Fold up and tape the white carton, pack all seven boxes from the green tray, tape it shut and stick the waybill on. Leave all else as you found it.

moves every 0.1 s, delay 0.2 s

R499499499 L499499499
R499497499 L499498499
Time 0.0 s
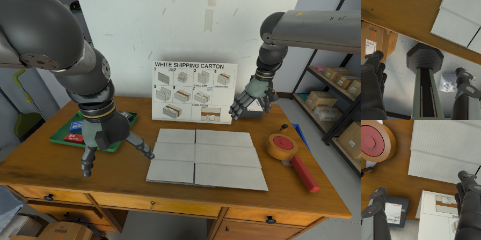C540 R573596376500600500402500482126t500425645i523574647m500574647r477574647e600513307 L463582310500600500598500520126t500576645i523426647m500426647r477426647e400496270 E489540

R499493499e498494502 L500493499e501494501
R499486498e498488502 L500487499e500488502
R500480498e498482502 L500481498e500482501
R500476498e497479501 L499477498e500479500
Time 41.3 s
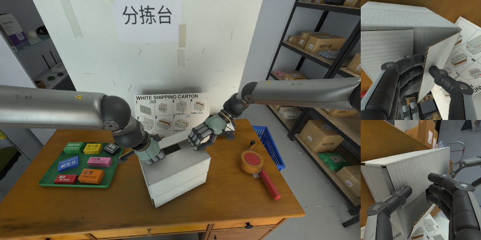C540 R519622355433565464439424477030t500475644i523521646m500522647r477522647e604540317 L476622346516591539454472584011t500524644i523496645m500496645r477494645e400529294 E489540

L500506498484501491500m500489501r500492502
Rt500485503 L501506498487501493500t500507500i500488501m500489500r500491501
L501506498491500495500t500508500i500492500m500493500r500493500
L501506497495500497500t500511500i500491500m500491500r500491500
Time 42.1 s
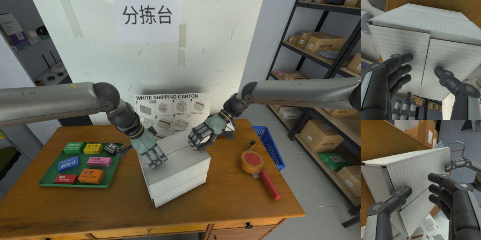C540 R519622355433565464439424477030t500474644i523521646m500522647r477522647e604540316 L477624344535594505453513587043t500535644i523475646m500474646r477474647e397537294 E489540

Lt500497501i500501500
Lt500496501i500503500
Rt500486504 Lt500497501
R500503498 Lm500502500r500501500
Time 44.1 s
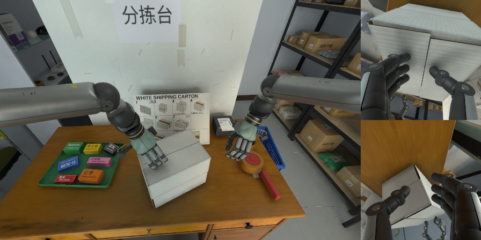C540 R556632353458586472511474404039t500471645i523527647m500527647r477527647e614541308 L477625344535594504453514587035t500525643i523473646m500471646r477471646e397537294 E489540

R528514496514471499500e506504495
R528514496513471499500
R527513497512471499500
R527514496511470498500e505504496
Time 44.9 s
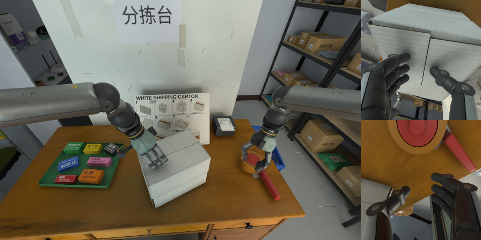C540 R583646350484597481587504450038t500471645i523527647m500527647r477527647e621544302 L477625344535594504453513587036t500526644i523473646m500471646r477471646e396537294 E489540

R527514496506469496500e504505496
R525513497505471496500e506507495
R520510496503477497500e506509495
R514506497502484498500
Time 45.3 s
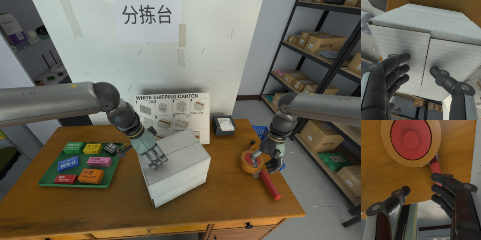C540 R594652349495599485599503489038t500471645i523527647m500527647r477527647e623545300 L477624344535594504453513587036t500526644i523473646m500471646r477471646e396537294 E489540

R507503499
R501500499500498499500
hold
hold
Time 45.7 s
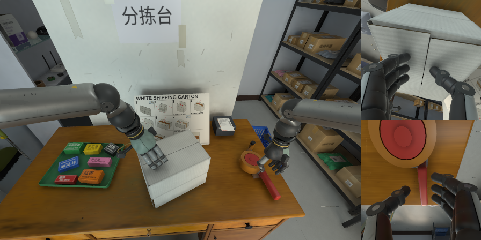C540 R601656348501599488599500514038t500471645i523527647m500527647r477527647e625549298 L477625344535594504453513587036t500526644i523473646m500471646r477471646e396537294 E489540

hold
R500509498
R501519497501501500500
R501525496e498513503
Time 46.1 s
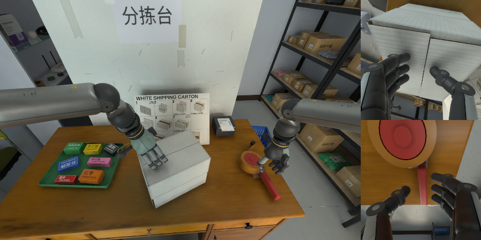C540 R601656348502599488599500514038t500471645i523527647m500527647r477527647e625549299 L477625344535594504453513587036t500526644i523473646m500471646r477471646e396537294 E489540

R501526497e498516504
R500524498
R500519498
R499510499
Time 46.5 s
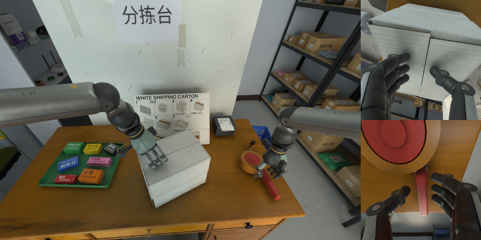C540 R602665347502599488599500513038t500471645i523527647m500527647r477527647e624553299 L477624344535594504453513587036t500526644i523473646m500471646r477471646e396537294 E489540

R499503499
hold
Rt500502500i500498500m500498500r500498500
Rt500505500i500495500m500495500r500495500
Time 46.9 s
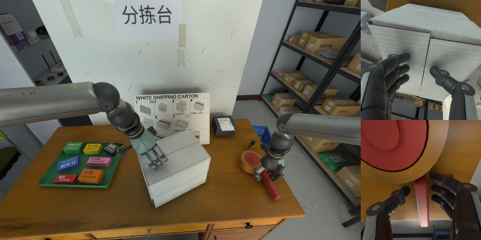C540 R602671347502599488599500513038t500471645i523527647m500527647r477527647e623555300 L477624344535594504453513587036t500526644i523473646m500471646r477471646e396537294 E489540

Rt500505500
Rt500505500i500495500m500495500r500495500
Rt500505500i500495500m500495500r500495500
Rt500505500i500495500m500495500r500495500
Rt500505500i500495500m500495500r500495500
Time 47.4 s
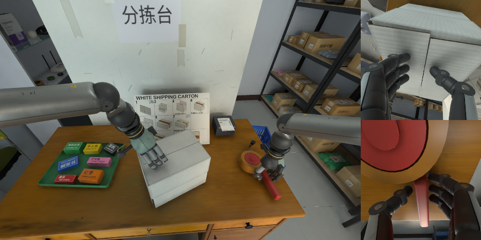C540 R602671347502599489599500513027t500477645i523521647m500521647r477521647e623555300 L477624344535594504453513587036t500526644i523473646m500471646r477471646e396537294 E489540

Rt500505500i500495500m500494500r500495500
Rt500505500i500495500m500494500r500495500
Rt500501500i500499500m500499500r500499500
Rt500512495i500494497m500494497r500494497
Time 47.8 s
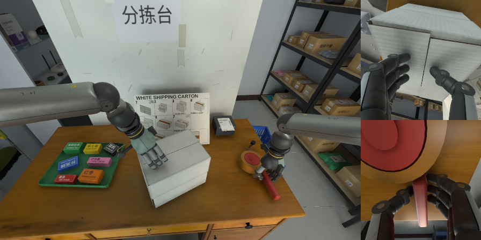C540 R602671347502599489599500513019t500480645i523517647m500517647r477517647e623555300 L477624344535594504453513587036t500526644i523473646m500471646r477471646e396537294 E489540

Rt500523489i500488495m500488495r500489495
Rt500531483i500483493m500483493r500484493
hold
Rm500483493
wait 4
R499497499
hold
hold
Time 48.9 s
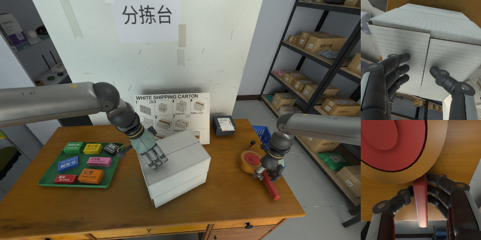C540 R602671347502599489599500513016t500482644i523516646m500516647r477516646e623555300 L477624344535594504453513587036t500526644i523473646m500471646r477471646e396537294 E489540

hold
R496497498500504506500
R492495497499508512500
R490493494499512519500
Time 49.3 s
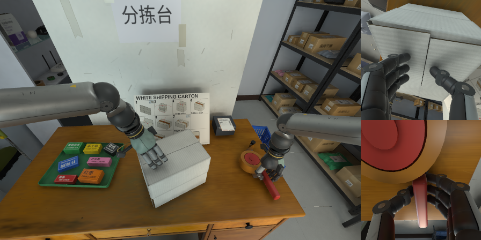C540 R602670347501599488599500513016t500482644i523516646m500516646r477516646e623555300 L477624344535594504453513587036t500526644i523473646m500471646r477471646e396537294 E489540

R488492493499515524500
R488492493501516526500
R489493494503517526500
R491495494504517527500
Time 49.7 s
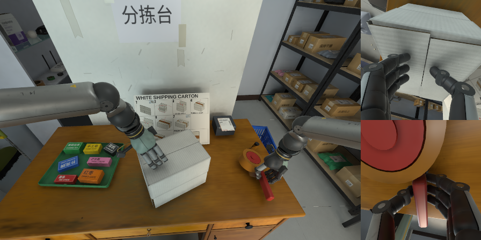C540 R596668345466594492594534491016t500482644i523516646m500516646r477516646e631558289 L477624344535594504453513587036t500526644i523473646m500471646r477471646e396537294 E489540

R494496495506517527500
R496497495508517526500
R497497494509517525500
R497493495509516523500
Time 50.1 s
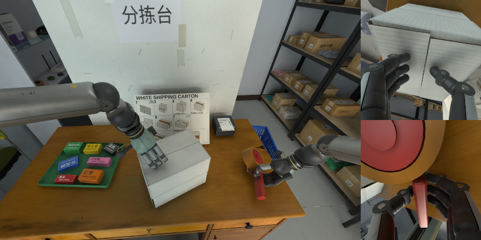C540 R592666344434574512570567475016t500482644i523516646m500516646r477516646e638561275 L477624344535594504453513587036t500526644i523473646m500471646r477471646e396537294 E489540

R498488495510515521500
R498479497504516519500
R498468500495519517500t500528485i500482493
R498460505488520516500
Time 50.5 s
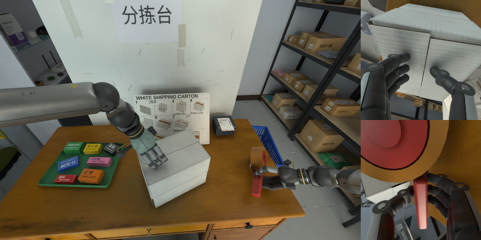C540 R591661343421549536540587470016t500483644i523517647m500516647r477515646e641562267 L477624344535594504453513587036t500526644i523473646m500471646r477471646e396537294 E489540

R499458507483520516500
R499458508482519517500
R498458507482519517500i500480492r500486495
R498458507482518518500
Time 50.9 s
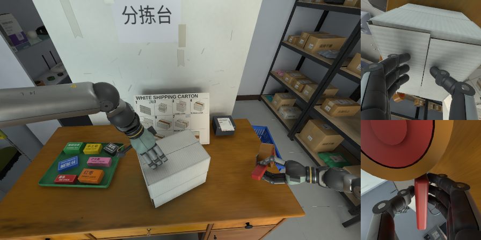C540 R591644347422540549505582443016t500483644i523518647m500517647r477515646e643556257 L477624344535594504453513587036t500526644i523473646m500471646r477471646e396537294 E489540

R498457508482518519500
R499458509482517519500
R498459510483517520500
R498463515483516521500
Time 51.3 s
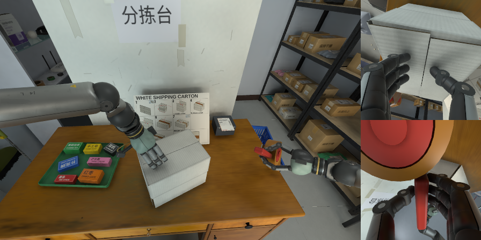C540 R590627351427533560466559426016t500483644i523518647m500517647r477515646e644552246 L477624344535594504453513587036t500526644i523473646m500471646r477471646e396537294 E489540

R497467521483515521500
R497473529484515522500
R496482534484515523500
R495490538484514524500
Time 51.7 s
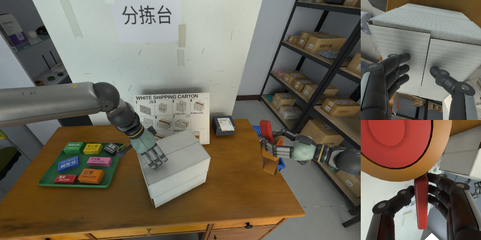C540 R590613360433526569435523428016t500483644i523518647m500516647r477516646e644552244 L477624344535594504453513587036t500526644i523473646m500471646r477471646e396537294 E489540

R496495539485514525500
R496498540486513525500
R495499539486512526500
R495498539486512526500
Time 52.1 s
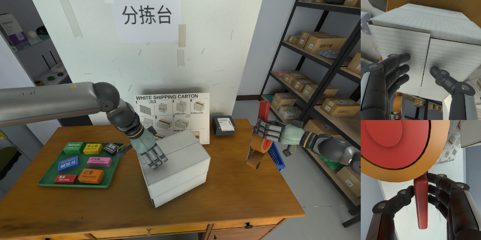C540 R588611378439519577421480442016t500483644i523517647m500516647r477516646e643556257 L477624344535594504453513587036t500526644i523473646m500471646r477471646e396537294 E489540

R496499539486512527500
R496501539487511528500
R495504539488510528500
R495510537488510529500
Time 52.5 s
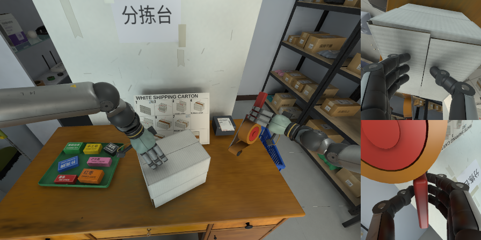C540 R587611395446511584430439463016t500483644i523516647m500516647r477516646e639560273 L477624344535594504453513587036t500526644i523473646m500471646r477471646e396537294 E489540

R495518534489510530500e478518539
R496525529490509530500
R497529524491508529500
R498529518492506526500
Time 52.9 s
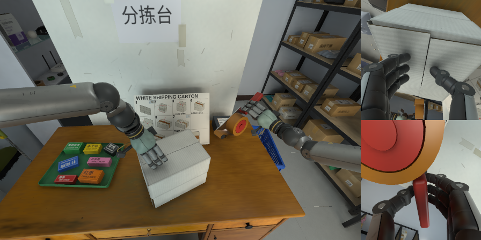C540 R586618411455503589460410483016t500483644i523516647m500516647r477517646e630569289 L477625344535594504453513587036t500526644i523473646m500471646r477471646e396537294 E489540

R498523513494505521500t500527486m500482493r500483494
R499513507496503513500
R499505501498502506500
hold
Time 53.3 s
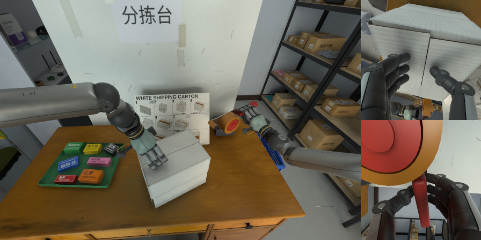C540 R585628417461498592488401493016t500482644i523515646m500516647r477517646e622580295 L477625344535594504453513587036t500526644i523473646m500471646r477471646e396537294 E489540

hold
hold
L499504500
L500504501 B498501500
L501504503 B496503499
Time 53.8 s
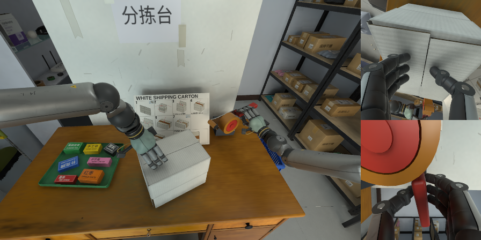C540 R586629417462498593489401493016t500482644i523514646m500515646r477516646e622580296 L477625344535594504453513587036t500526644i523473646m500471646r477471646e396537294 E489540

L502504504 B495504499
L503504506 B494505499
L503504508 B492506499
L504504509500499500500 B490508499
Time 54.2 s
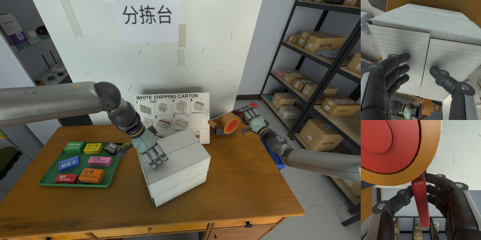C540 R586629417462498593489401493016t500482644i523514646m500515646r477516646e622580295 L478625346535594504453513587036t500526644i523473646m500471646r477471646e398537294 E489540

L504504510 B489508499
L504504511 B489509499
L504504511 B488509499
L504504512 B487510498
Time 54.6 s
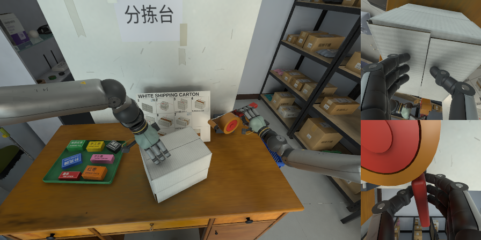C540 R586629417462498593489401493016t500482644i523514646m500515646r477516646e622580295 L480625349535594505453513587037t500526644i523473646m500471646r477471646e401537296 E489540

L504505512 B487510498
L504505511 B488510499
L504505511499499500500 B488509499
L503505512 B488509499
